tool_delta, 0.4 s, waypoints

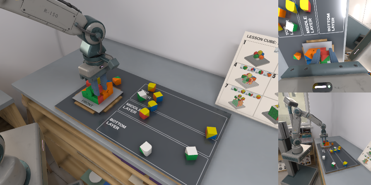R -138 459 553, 1 100 1, -56 1 -83, 28. Camera 1351, 0 65 76, 100 -1 0

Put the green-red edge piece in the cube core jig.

R498496509500500500472
